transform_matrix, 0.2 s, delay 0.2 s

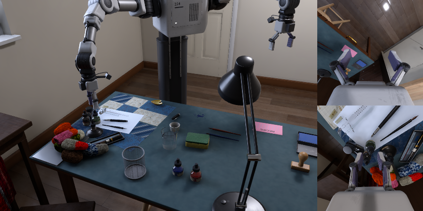R 520 -664 107, -1 0 -100, 97 26 -1, 40. L 680 247 294, 0 0 -100, 0 100 0, 96. Camera 1701 -728 734, -82 27 -50, 34 94 -4
right matrix: -0.258 0.966 -0.009 0.520 0.966 0.258 0.000 -0.664 0.003 -0.008 -1.000 0.107; gripper: 0.040
left matrix: -1.000 0.001 -0.001 0.680 0.001 1.000 0.001 0.247 0.001 0.001 -1.000 0.294; gripper: 0.096

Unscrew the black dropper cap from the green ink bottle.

right matrix: -0.258 0.966 -0.009 0.520 0.966 0.258 0.000 -0.665 0.003 -0.009 -1.000 0.067; gripper: 0.037
left matrix: -1.000 0.001 0.000 0.680 0.001 1.000 0.000 0.247 0.000 0.000 -1.000 0.294
